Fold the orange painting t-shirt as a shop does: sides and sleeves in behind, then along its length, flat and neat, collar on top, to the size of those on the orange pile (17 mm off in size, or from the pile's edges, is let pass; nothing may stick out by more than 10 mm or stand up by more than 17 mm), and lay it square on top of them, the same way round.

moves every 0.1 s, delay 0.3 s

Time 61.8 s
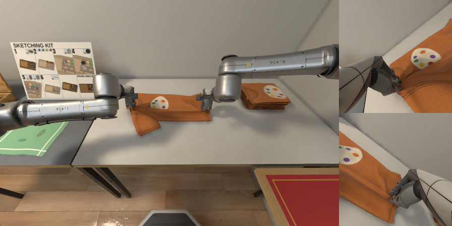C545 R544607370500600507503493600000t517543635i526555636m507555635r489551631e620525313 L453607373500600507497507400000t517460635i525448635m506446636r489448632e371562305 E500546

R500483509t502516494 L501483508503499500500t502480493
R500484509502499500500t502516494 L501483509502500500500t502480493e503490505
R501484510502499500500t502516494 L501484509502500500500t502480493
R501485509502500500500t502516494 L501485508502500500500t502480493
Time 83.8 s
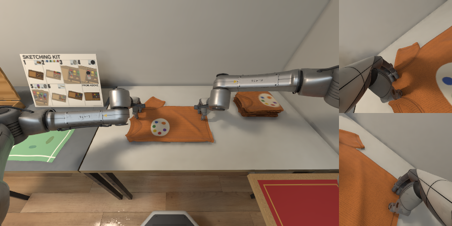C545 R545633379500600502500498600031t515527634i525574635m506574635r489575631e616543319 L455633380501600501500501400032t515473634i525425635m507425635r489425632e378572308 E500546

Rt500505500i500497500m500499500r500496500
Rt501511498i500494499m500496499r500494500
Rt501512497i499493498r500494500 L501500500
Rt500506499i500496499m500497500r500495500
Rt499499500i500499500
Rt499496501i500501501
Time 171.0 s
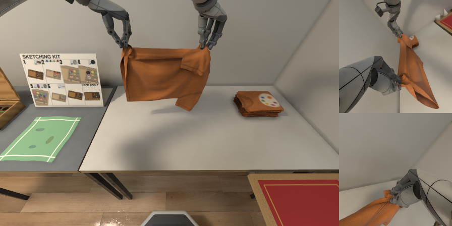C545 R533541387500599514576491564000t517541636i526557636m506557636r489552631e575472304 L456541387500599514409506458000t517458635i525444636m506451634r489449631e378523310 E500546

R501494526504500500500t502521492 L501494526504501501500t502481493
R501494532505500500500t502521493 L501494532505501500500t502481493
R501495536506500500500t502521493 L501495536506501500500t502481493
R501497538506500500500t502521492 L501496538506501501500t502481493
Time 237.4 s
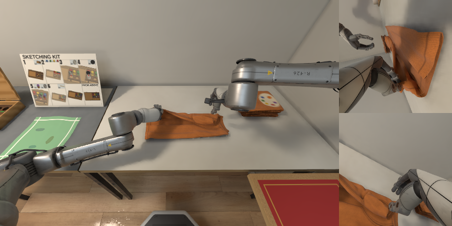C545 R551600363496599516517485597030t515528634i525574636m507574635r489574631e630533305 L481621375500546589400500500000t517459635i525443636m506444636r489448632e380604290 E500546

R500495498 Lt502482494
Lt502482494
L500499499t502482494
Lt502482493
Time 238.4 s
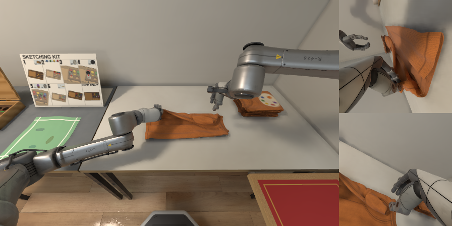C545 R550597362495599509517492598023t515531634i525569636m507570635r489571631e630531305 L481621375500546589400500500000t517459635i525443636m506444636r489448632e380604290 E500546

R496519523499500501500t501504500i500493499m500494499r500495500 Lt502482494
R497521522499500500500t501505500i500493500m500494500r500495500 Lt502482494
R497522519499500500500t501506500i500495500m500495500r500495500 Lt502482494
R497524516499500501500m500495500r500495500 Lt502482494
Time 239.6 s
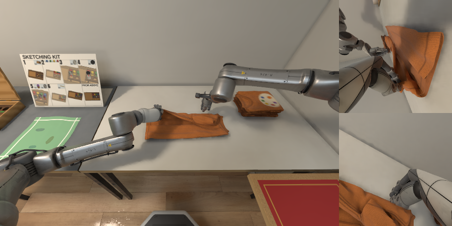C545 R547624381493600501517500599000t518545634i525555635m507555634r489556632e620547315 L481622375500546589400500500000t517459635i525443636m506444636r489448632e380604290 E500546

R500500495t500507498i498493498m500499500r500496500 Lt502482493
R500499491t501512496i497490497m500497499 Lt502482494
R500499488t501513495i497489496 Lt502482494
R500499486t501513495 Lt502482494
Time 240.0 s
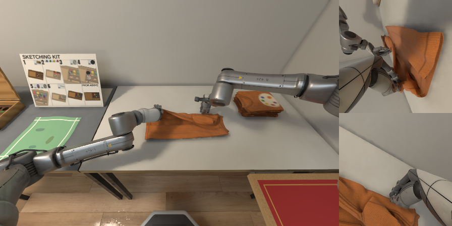C545 R547628381493600502517499599000t518545634i525555635m507555635r489556632e620549315 L481622375500546589400500500000t517459635i525443636m506444636r489448632e380604290 E500546

R500499484499500500500t501513495 Lt502482494
R501499483t501513495 Lt502482494
R501499484t501513495 Lt502482494
R500499484t501513495 Lt502482494
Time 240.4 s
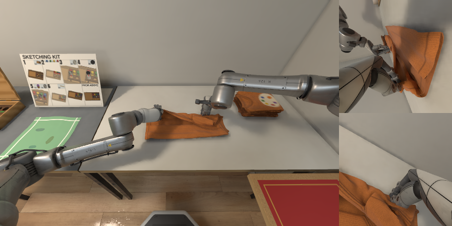C545 R547628376493600502517499599000t518545634i525554636m507554635r489552632e622549314 L481622375500546589400500500000t517459635i525443636m506444636r489449632e380604290 E500546

R500500484t501513495 Lt502482494
R500500484t501513495 Lt502482494
R501500483t501513495 Lt502482494
R501499483t501513495 Lt502482494
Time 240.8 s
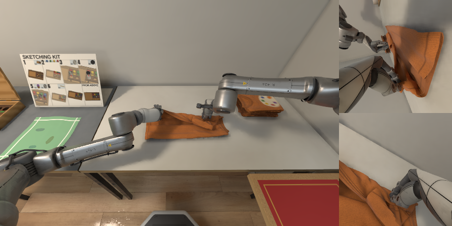C545 R548628369493600502517500599000t518546634i525554636m507554635r489552632e624548312 L481622375500546589400500500000t517459635i525443636m506444636r489448632e380604290 E500546

R500499484t501513495 Lt502482494
R500499484t501513495 Lt502482494
R500499485t501513495 Lt502482494
R500499486t501513495 Lt502482494
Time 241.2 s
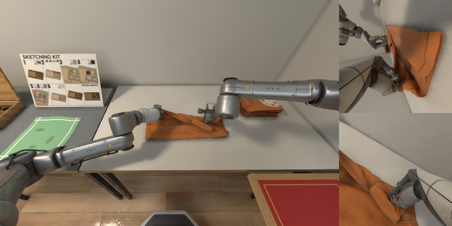C545 R548628363493600502517500599000t518546634i525554636m507554635r489552632e626548310 L481622375500546589400500500000t517459635i525443636m506444636r489448632e380604290 E500546

R500500488t501513495 Lt502482493
R500500491t501513495 Lt502482493
R500499495t501513495 Lt502482494
Rt501513495 Lt502482494
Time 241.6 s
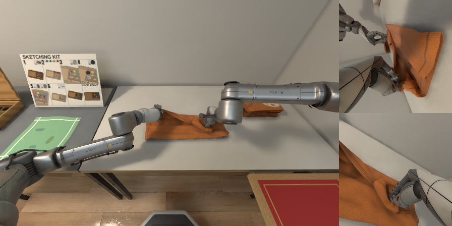C545 R548628357493600501517500599000t518546634i525554636m507554635r489552632e628548309 L481622375500546589400500500000t517459635i525443636m506444636r489448632e380604290 E500546

Rt501513495 Lt502482494
Rt501513495 Lt502482494
Rt501513495 Lt502482494
R499498499t501513495 Lt502482494
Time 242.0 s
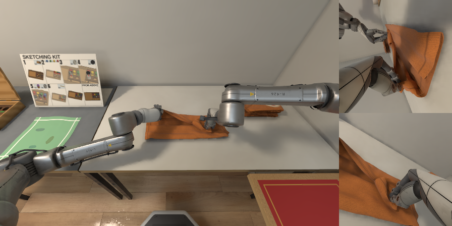C545 R548628355493600501517500599000t518546634i525554636m507554635r489552632e628548309 L481622375500546589400500500000t517459635i525443636m506444636r489449632e380604290 E500546

R499494499t501513495 Lt502482494
R500489500t501513495 Lt502482494
R501482502t501513495 Lt502482494
R501477505t501513495 Lt502482494
R501477509t501513495 Lt502482494
R501480513t501513495 Lt502482494
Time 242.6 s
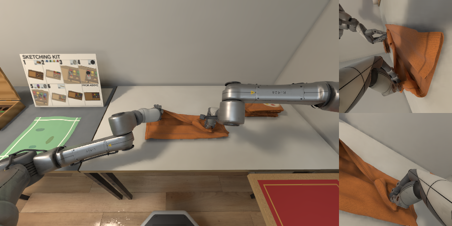C545 R548625355493600501517500599000t518546634i525554636m507554635r489552632e628546308 L481622375500546589400500500000t517459635i525443636m506444636r489448632e380604290 E500546

R501484517t501513495 Lt502482494
R501487518t501513495i498493496r500504500 Lt502482494
R500492514t501513495 Lt502482494
R500496508t501512496i498493497m499498499r500503500 Lt502482494
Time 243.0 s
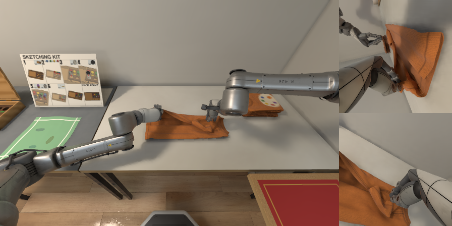C545 R549617359493600501517500599000t518546634i525554636m507554635r489552632e628542308 L481622375500546589400500500000t517459635i525443636m506444636r489448632e380604290 E500546

R500498503t500502499i499497499m499500500 Lt502482493
Rt500500499i500498499m500501500 Lt502482493
R500499499 Lt502482494
Lt502482494
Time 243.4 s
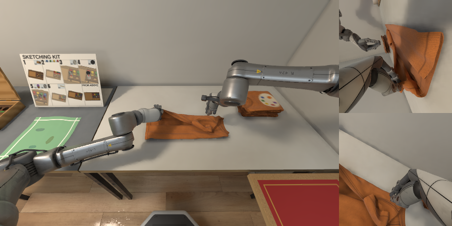C545 R549613366493600501517500599000t518547633i525556635m507554635r489555631e627540309 L481622375500546589400500500000t517459635i525443636m506444636r489448632e380604290 E500546

Rt500501500i499499500r500501500 Lt502482494
R500501498t499495501i500506501m500507501r500507501 Lt502482494
R500502498t497485501i502515501m500517502r500512500 Lt502482494
R501505497t497481500i500519500m500519500r500516500 Lt502482494
R501508496t498485500i499516500m500514500r500510499 Lt502482494
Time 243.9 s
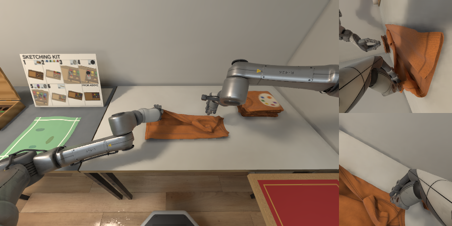C545 R549613366493600501517500599000t518544633i525556636m507555635r489556631e627540309 L481622375500546589400500500000t517459635i525443636m506444636r489449632e380604290 E500546

R501510496501500499500t499493500i498508499r500510500 Lt502482494
R500512495 Lt502482494
R500513496m500501500 Lt502482494
R501514497 Lt502482494
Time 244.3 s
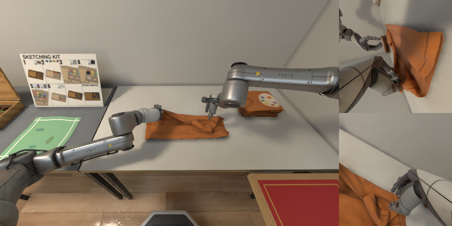C545 R550616365493600501517500599034t515526634i525576636m507575635r489572631e628542309 L481622375500546589400500500000t517459635i525443636m506444636r489448632e380604290 E500546

R501515497501501499500 Lt502482494
R500515497 Lt502482494
R500514498 Lt502482494
R500511499 Lt502482494
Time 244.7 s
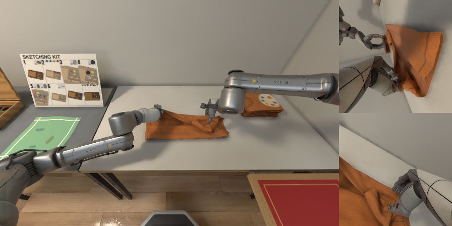C545 R550623364494600502517499599036t514525634i525577635m507577636r489577632e627546309 L481622375500546589400500500000t517459635i525443636m506444636r489448632e380604290 E500546

R500507499 Lt502482493
R500504499 Lt502482493
Lt502482494
Lt502482494
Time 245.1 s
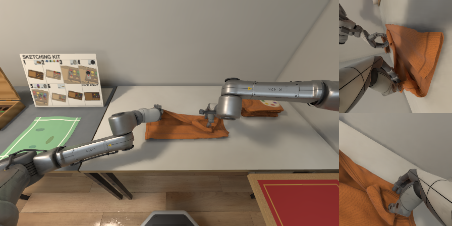C545 R550628363495600502518498598036t514525634i525577635m507577636r489577632e627549310 L481622375500546589400500500000t517459635i525443636m506444636r489448632e380604290 E500546

Lt502482494
Lt502482494
Lt502482494
R499500499 Lt502482494
R499501499 Lt502482494
R500501499 Lt502482494
R500501499 Lt502482494
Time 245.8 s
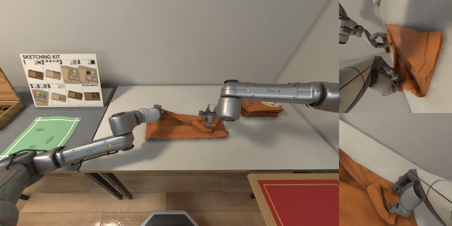C545 R550629363495600503518498598036t514525634i525577635m507577636r489577632e627550310 L481622375500546589400500500000t517459635i525443636m506444636r489448632e380604290 E500546

R500501499 Lt502482494
R499502499 Lt502482494
Lt502482494
R500501499 Lt502482494
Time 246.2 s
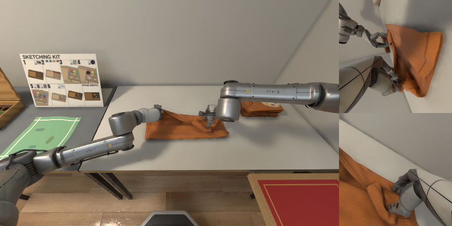C545 R550630363495600503518498598036t514525634i525577635m507577636r489577632e626550310 L481622375500546589400500500000t517459635i525443636m506444636r489448632e380604290 E500546

R500501499 Lt502482494
R500501499 Lt502482494
R500501499 Lt502482493
R500501499 Lt502482493
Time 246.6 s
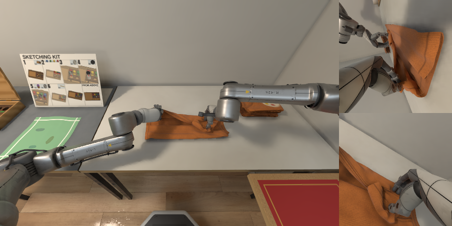C545 R550631363495600503518498598036t514525634i525577635m507577636r489577632e626551310 L481622375500546589400500500000t517459635i525443636m506444636r489448632e380604290 E500546

Lt502482494
Lt502482494
R499501499 Lt502482494
Ri501500501 Lt502482494
Lt502482494
Lt502482494
Rt500499500 Lt502482494
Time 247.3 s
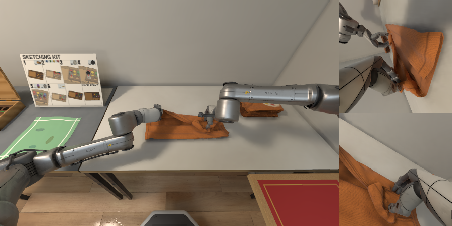C545 R550631363495600503518498598036t514525634i525577636m507577635r489577632e626551310 L481622375500546589400500500000t517459635i525443636m506444636r489448632e380604290 E500546

Lt502482494
Ri500500499m499500499 Lt502482494
Rt500498500i500501499m499502499r500502500 Lt502482494
R500501498t499494500i500506500m499506500r500505500 Lt502482494
R500501496t498489500i499511500m500511500r500509500 Lt502482494
R499500495t498484500i499515500m500514500r500510500 Lt502482494
R499500496t497481499i499517499m500516499r500511500 Lt502482494
R499501496t497479498i500517498m500517499r500511500 Lt502482493
R499501496t497480498i500517498m501517499r500511500 Lt502482493
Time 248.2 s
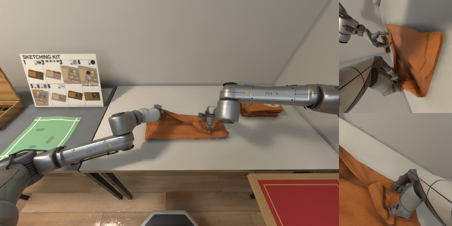C545 R550631362495600503518498598054t513517634i524586635m506587635r489586632e626551310 L481622375500546589400500500000t517459635i525443636m506444636r489448632e380604290 E500546

R500501496t497481497i500517498m501517499r500511500 Lt502482494
R500500496t497483497i500517498m501515499r500511500 Lt502482494
R499500496t498485497i500513498m500514499r500511500 Lt502482494
R499501496i500511496m500512499r500510499 Lt502482494
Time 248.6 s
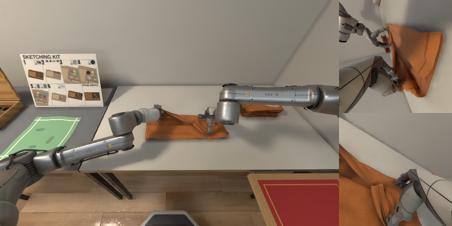C545 R549632361495600503518498598098t509494632i524607634m507608634r489600632e626551310 L481622375500546589400500500000t517459635i525443636m506444636r489448632e380604290 E500546

R499501496t500504502i500501500 Lt502482494
R499501496t501509503i501494503m500502500r500502500 Lt502482494
R499501496t501509503i501491504m500498501 Lt502482494
R499501496i500492503m500495502 Lt502482494
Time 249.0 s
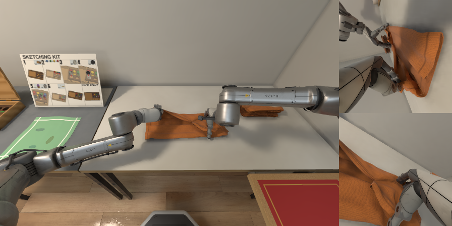C545 R549632360495600503518498598104t507480629i524622630m507623633r489612631e626552310 L481622375500546589400500500000t517459635i525443636m506444636r489448632e380604290 E500546

R499502496t500502501i500494502m499493502 Lt502482494
R500502496m499492502 Lt502482494
R500501495i500496501m499492502 Lt502482494
R499501495m500491502 Lt502482494
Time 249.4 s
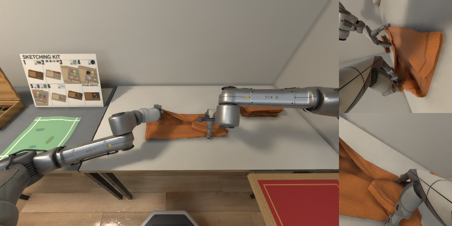C545 R549633359495600503518498598104t509489633i525614634m507621634r489613631e626552310 L481622375500546589400500500000t517459635i525443636m506444636r489448632e380604290 E500546

R499502495m500492502 Lt502482494
R499502495m500492502 Lt502482494
R500501495m500492501 Lt502482493
R500501495m500492501 Lt502482493
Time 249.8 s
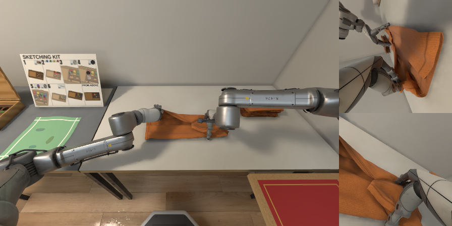C545 R549633357495600504518497598104t509490633i525611635m506616635r489613632e627552310 L481622375500546589400500500000t517459635i525443636m506444636r489449632e380604290 E500546

R499502495m500493501 Lt502482494
R499502495i500498501m500494501 Lt502482494
R499501494i500497501m500494501 Lt502482494
Ri499496501 Lt502482494
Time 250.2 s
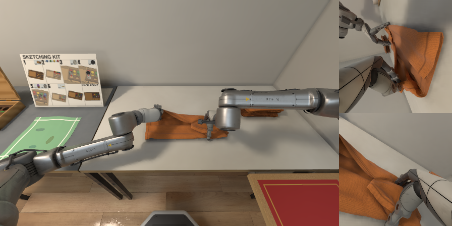C545 R548633356495600504518497598104t509490633i525611635m506613635r489613632e627553310 L481622375500546589400500500000t517459635i525443636m506444636r489448632e380604290 E500546

R500502497i499496501 Lt502482494
Ri499496501 Lt502482494
Lt502482494
Ri500496501 Lt502482494
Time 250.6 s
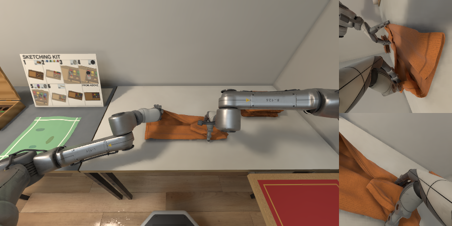C545 R548632355495600504518497598104t509490633i524608636m506611635r489613632e627553310 L481622375500546589400500500000t517459635i525443636m506444636r489448632e380604290 E500546

Rm500496501 Lt502482494
Ri500496501 Lt502482494
Rm500497501 Lt502482494
R500498499500500500500 Lt502482494
R500495499499500500500m500498501 Lt502482494
R500489499 Lt502482494
R501478501 Lt502482494
R502469503i500506499m500502499 Lt502482493
R503468505i500508498m500503499 Lt502482493
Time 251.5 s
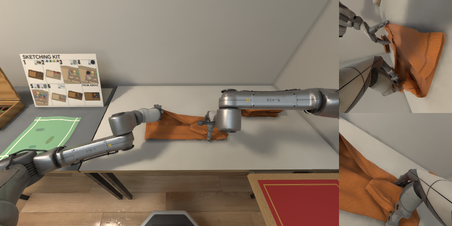C545 R548631355495600504518497598101t509490633i524604637m506610636r489613632e627552309 L481622375500546589400500500000t517459635i525443636m506444636r489448632e380604290 E500546

R504471507i500507498m500503499 Lt502482494
R505473510 Lt502482494
R505476510 Lt502482494
R505484508 Lt502482494
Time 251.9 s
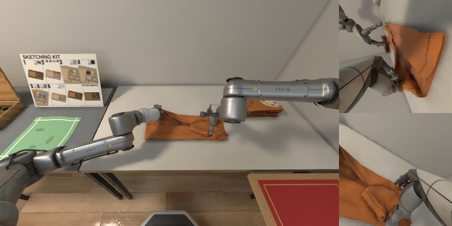C545 R549620356495600503518497598104t509490633i524609636m506611636r489613632e628545308 L481621375500546589400500500000t517459635i525443636m506444636r489448632e380604290 E500546

R503491505 Lt502482494
R501496502 Lt502482494
R500498500500500500500 Lt502482494
Lt502482494
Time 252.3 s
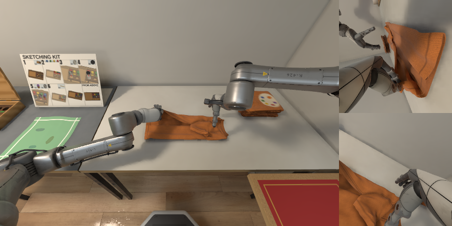C545 R552610361495600503518498598104t509490633i524612635m506613635r489613632e630539306 L481622375500546589400500500000t517459635i525443636m506444636r489448632e380604290 E500546

Lt502482494
Rt501504501i500496501m500498500r500498500 Lt502482494
R499499498t501508501i500492501m500494500r500494500 Lt502482494
R498499496t502510500i500490500m500491500r500491500 Lt502482494
R497499493t502510500i500490500m500490500r500490500 Lt502482494
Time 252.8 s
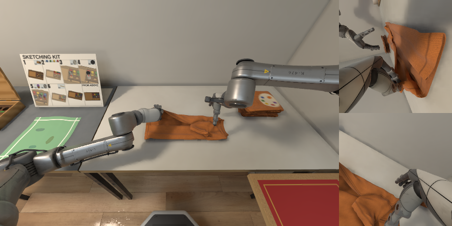C545 R552610361495600503518498598104t509491633i524611635m506612635r489612632e630538306 L481622375500546589400500500000t517459635i525443636m506444636r489448632e380604290 E500546

R496499491t502510500i500490500m500489500r500490500 Lt502482494
R495500490t502510500i500490500m500489500r500490500 Lt502482494
R494500488501500500500t502510500i500490500m500489500r500490500 Lt502482493
R494501487t502510500i501490500m500490500r500489500 Lt502482493
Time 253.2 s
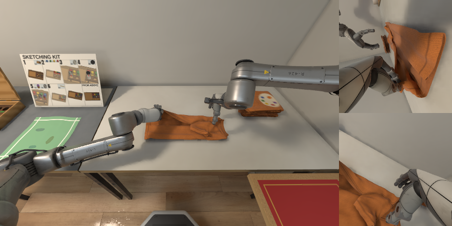C545 R551610359495600503518498598079t511504634i524597636m506600635r489600632e630538306 L481622375500546589400500500000t517459635i525443636m506444636r489448632e380604290 E500546

R494503486501501499500t502510500i501490500m500490500r500489500 Lt502482494
R494504487t502509500i500489500m500489500r500489500 Lt502482494
R494504489t501508500i500495500m500495500r500495500 Lt502482494
R495505490t500502500i500496500m500495500r500495500 Lt502482494
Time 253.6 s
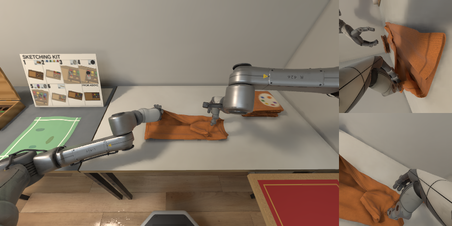C545 R548611354495600505518496598052t513517634i525584636m506586635r489586632e629539307 L481622375500546589400500500000t517459635i525443636m506444636r489449632e380604290 E500546

R496506491501500500500t500502500m500496500r500496500 Lt502482494
R496506492i500497500m500499500 Lt502482494
R497506493501500500500t500499500i500499500m500499500r500499500 Lt502482494
R498508494t500499500 Lt502482494
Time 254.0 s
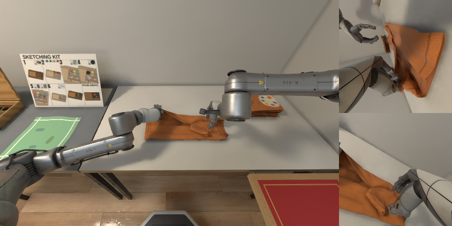C545 R546613350495600505519495598039t514523634i525577636m506578635r489578632e627542309 L481622375500546589400500500000t517459635i525443636m506444636r489449632e380604290 E500546

R498509495501501499500t500501500i500501500 Lt502482494
R498509496m500499500 Lt502482494
R498509496 Lt502482494
R499510497501500500500t500501500 Lt502482494
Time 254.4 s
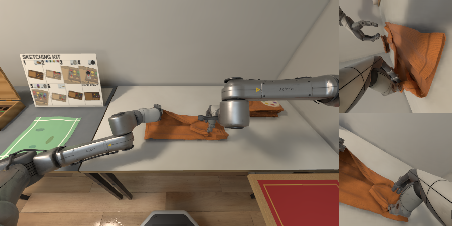C545 R545617348496600507519494598038t514523634i525576636m506577635r489577632e626545310 L481622375500546589400500500000t517459635i525443636m506444636r489448632e380604290 E500546

R500511498 Lt502482494
R500511498501500500500 Lt502482494
R499510498501501500500 Lt502482494
R499509499 Lt502482493
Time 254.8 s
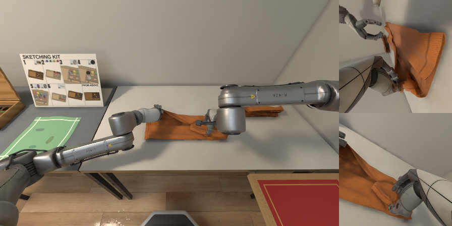C545 R545622347496600508519493598036t514524634i525577636m506577635r489577632e625548311 L481622375500546589400500500000t517459635i525443636m506444636r489448632e380604290 E500546

R500508499501500500500 Lt502482493
R500507498 Lt502482494
R500505498 Lt502482494
R500502500 Lt502482494
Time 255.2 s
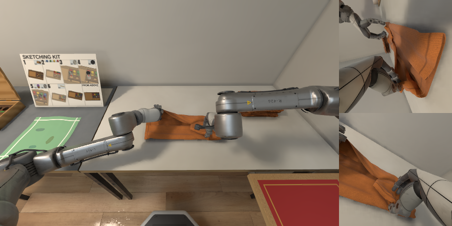C545 R545626347496600509520492598036t514524634i525577636m506577635r489577632e625552312 L481622375500546589400500500000t517459635i525443636m506444636r489448632e380604290 E500546

R500501500 Lt502482494
Lt502482494
Lt502482494
Lt502482494
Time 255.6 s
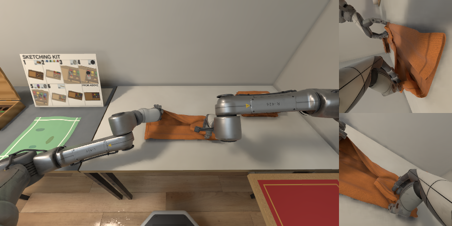C545 R545628347496600509520492598036t514524634i525577636m506577635r489577632e625553312 L481622375500546589400500500000t517459635i525443636m506444636r489448632e380604290 E500546

Lt502482494
Rt500502500i500496500m500498500r500497500 Lt502482494
Rt501504500i500494500m500495500r500494500 Lt502482494
Rt501504500i500494500m500495500 Lt502482494
Rt501504500i500493500m500495500r500494500 Lt502482494
Rt501504500i500494500m500495500r500494500 Lt502482494
Ri500493499m500495500r500494500 Lt502482494
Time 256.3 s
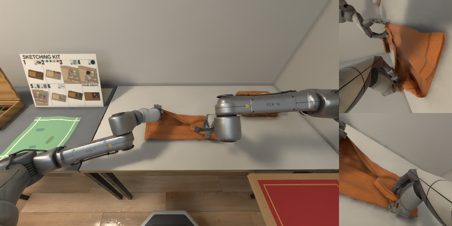C545 R545628347496600509520492598030t515527634i525572636m506573635r489573632e625553312 L481622375500546589400500500000t517459635i525443636m506444636r489449632e380604290 E500546

Rt501504500i500493499m500495500r500494500 Lt502482493
Rt501504500i500494500m500495500r500494500 Lt502482493
Ri500496500m500495500r500494500 Lt502482494
Rt501504500i500495500m500495500r500494500 Lt502482494
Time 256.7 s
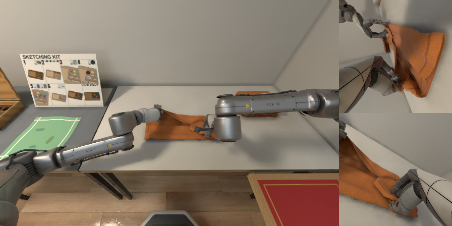C545 R545628347496600509520492598018t515531634i525564635m506567635r489566632e625553312 L481622375500546589400500500000t517459635i525443636m506444636r489449632e380604290 E500546

Rt501504500i500495500m500495500r500494500 Lt502482494
Rt501504500i500495500m500495500r500494499 Lt502482494
Rt501504500i499494499m500495500r500494499 Lt502482494
Rt501504501m500494500 Lt502482494
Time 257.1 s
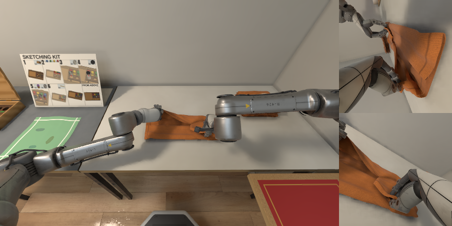C545 R545628347496600509520492598007t516536634i525558636m506561636r489558632e625553312 L481622375500546589400500500000t517459635i525443636m506444636r489448632e380604290 E500546

Rt501504500m500494499 Lt502482494
Rt501506500m500495499 Lt502482494
Rt501508499 Lt502482494
Rt501507498m500497499 Lt502482494
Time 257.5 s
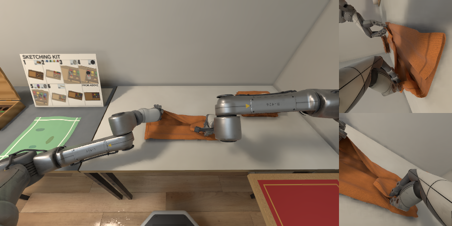C545 R545628347496600509520492598000t517539635i525553635m506555636r489552631e625553312 L481622375500546589400500500000t517459635i525443636m506444636r489448632e380604290 E500546

Rt502513496i498493497m500494497 Lt502482494
Rt502518494i498490496m499492496 Lt502482494
Rt502519493 Lt502482494
Rt502518493 Lt502482494
Rt502518493 Lt502482493
